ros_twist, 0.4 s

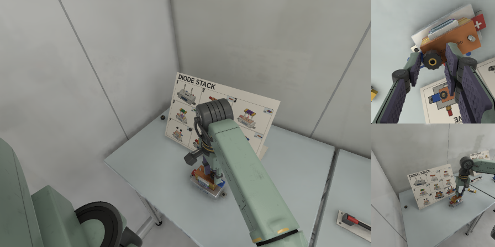R 558 -19 100, 0 0 -100, 34 94 0, 32. Base. Camera 322 -221 612, 45 59 -67, 72 -68 -11

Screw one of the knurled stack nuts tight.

twist: {linear: {x: 0.002, y: -0.001, z: 0.000}, angular: {x: 0.01, y: 0.00, z: 1.82}}
gripper: {position: 0.017}
cmd_vel: {linear: {x: 0.000, y: 0.000}, angular: {z: 0.000}}
